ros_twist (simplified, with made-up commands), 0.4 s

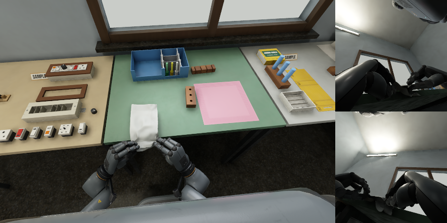R 358 11 790, 70 70 -11, 15 1 99, 0, tips 15 38 125, 24 50 125, 6 50 125, -13 42 60. L 352 99 782, 50 -86 -10, -21 -1 -98, 0, tips 17 -39 123, 24 -55 124, 6 -55 124, -13 -41 62. Base. Camera 121 -7 1362, 56 -5 -83, -9 -100 0

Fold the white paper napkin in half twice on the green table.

right_twist: {linear: {x: 0.000, y: 0.000, z: 0.000}, angular: {x: 0.00, y: 0.00, z: 0.00}}
right_gripper: {position: 0.000}
right_thumb: {thumb_x: 0.000, thumb_y: 0.000, thumb_z: 0.000}
right_index: {index_x: 0.000, index_y: 0.000, index_z: 0.000}
right_middle: {middle_x: 0.000, middle_y: 0.000, middle_z: 0.000}
right_ring: {ring_x: 0.000, ring_y: 0.000, ring_z: 0.000}
left_twist: {linear: {x: -0.002, y: 0.012, z: 0.004}, angular: {x: -0.02, y: 0.00, z: -0.19}}
left_gripper: {position: 0.000}
left_thumb: {thumb_x: 0.000, thumb_y: 0.000, thumb_z: 0.000}
left_index: {index_x: 0.000, index_y: 0.000, index_z: 0.000}
left_middle: {middle_x: 0.000, middle_y: 0.000, middle_z: 0.000}
left_ring: {ring_x: 0.000, ring_y: -0.002, ring_z: -0.003}
cmd_vel: {linear: {x: 0.000, y: 0.000}, angular: {z: 0.000}}
